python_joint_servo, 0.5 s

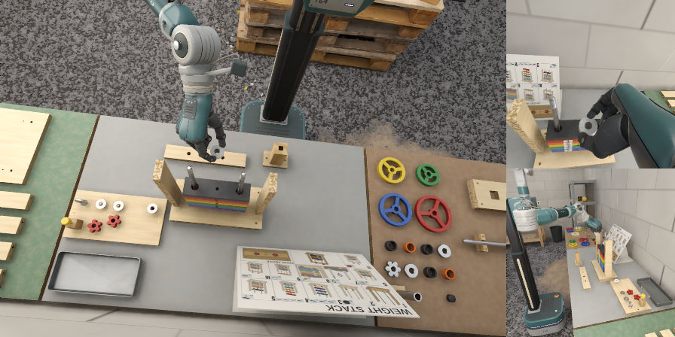R joints 89 78 -90 120 60 -53 84, 540 -246 350, 19 42 -89, 92 -39 1, 14, tips 16 27 124, 15 66 125, 7 45 63, -10 42 56, -22 42 51. Torso joints 760. Base. Camera 791 -202 933, -35 7 -93, -8 99 10
arm.servo_j([1.559, 1.367, -1.570, 2.099, 1.042, -0.933, 1.473])
arm.gripper.move(0.014)
arm.move_thumb(0.016, 0.027, 0.124)
arm.move_index(0.015, 0.066, 0.125)
arm.move_middle(0.007, 0.045, 0.063)
arm.move_ring(-0.010, 0.042, 0.056)
arm.move_little(-0.022, 0.042, 0.051)
torso.move(0.760)
base.move(0.000, 0.000, 0.000)

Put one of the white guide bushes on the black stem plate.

arm.servo_j([1.742, 1.131, -1.632, 1.973, 1.137, -1.019, 1.502])
arm.gripper.move(0.000)
arm.move_thumb(0.016, 0.046, 0.119)
arm.move_index(0.018, 0.047, 0.119)
arm.move_ring(-0.010, 0.043, 0.055)
